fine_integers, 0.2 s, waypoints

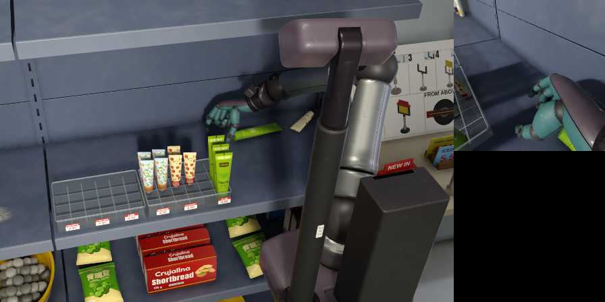R 565 155 920, -25 46 -85, 83 55 5, 38, tips 15 10 125, 15 83 126, 6 43 74, -10 40 66, -21 39 59. Base. Camera -769 578 1967, 74 -25 -62, -29 -96 4
56546,15490,91976,-12320,-23423,-4158,3769,1519,1029,12452,1528,8264,12585,631,4333,7384,-1002,4004,6585,-2136,3908,5930,0,0,0

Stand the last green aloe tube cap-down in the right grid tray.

59438,8784,91441,-16341,-22894,-3852,3760,1477,1018,12442,1530,8311,12578,632,4340,7338,-1006,4006,6576,-2075,3920,5900,-11,7,-1
